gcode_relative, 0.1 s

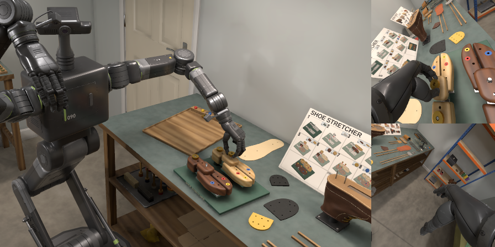R 422 -305 579, 0 0 -100, 100 0 0, 96, tips 15 -12 123, 21 106 124, 4 106 125, -13 107 122, -28 104 102. L 488 451 119, 0 -2 -100, -99 -15 0, 21, tips 14 -28 124, 24 -63 125, 6 -65 125, -10 -43 56, -22 -42 51. Base. Camera 1285 -775 1022, -58 67 -47, 73 68 6

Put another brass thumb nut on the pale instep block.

T2 G91 G1 X-0.6 Y-0.3 Z-1.6 A0.0 B0.0 C0.0 S6.1
